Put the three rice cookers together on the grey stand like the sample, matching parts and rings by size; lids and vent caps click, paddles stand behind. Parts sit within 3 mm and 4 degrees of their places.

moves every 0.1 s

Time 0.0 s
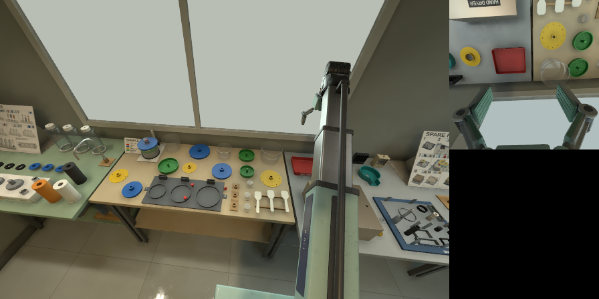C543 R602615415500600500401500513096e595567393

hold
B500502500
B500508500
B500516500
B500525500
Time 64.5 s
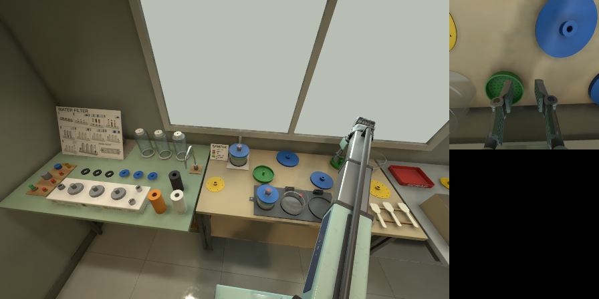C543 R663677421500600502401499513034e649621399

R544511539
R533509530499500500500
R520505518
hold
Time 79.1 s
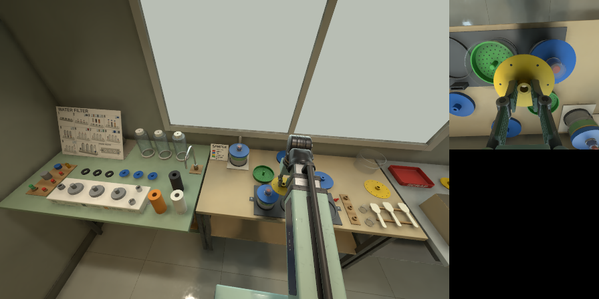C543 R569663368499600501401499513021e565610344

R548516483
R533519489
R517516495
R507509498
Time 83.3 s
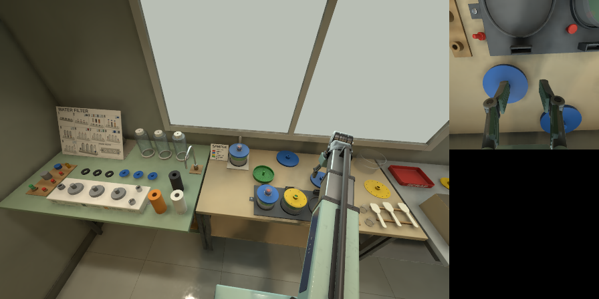C543 R624678394500600500401500513048e613622371

R540513530
R531510522
R518506513
hold
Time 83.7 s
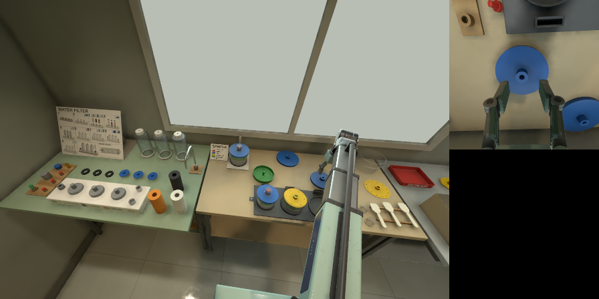C543 R636682402500600500401500513048e623625380

R503501502
hold
hold
R500508500
R500517500
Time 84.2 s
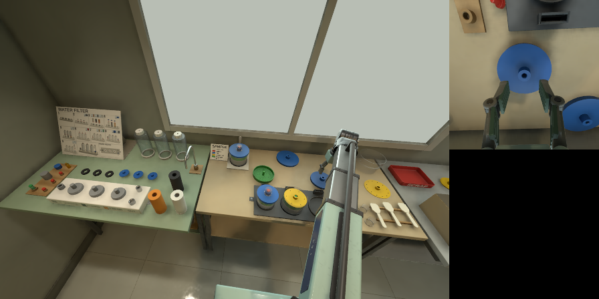C543 R636682403500600500401500513048e624626381

R500525500
R500528500
R500526499499500500500
R500522500
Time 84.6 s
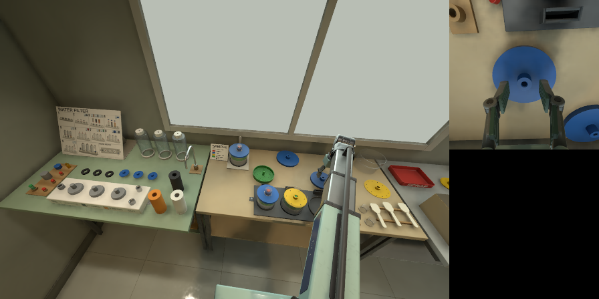C543 R636691403500600500401500513048e624633381

R500514500
hold
hold
R500500500500500500464
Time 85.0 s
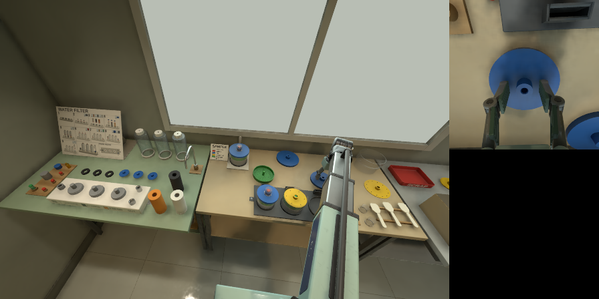C543 R636694403500600500401500513048e624636381

hold
hold
hold
hold
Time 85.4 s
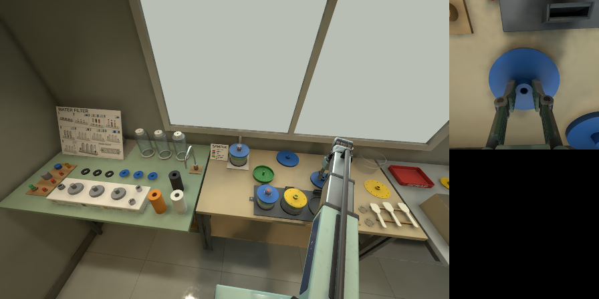C543 R636694403500600499401500513025e624636381

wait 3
R500487500
R499473499
R494454496
R487444490
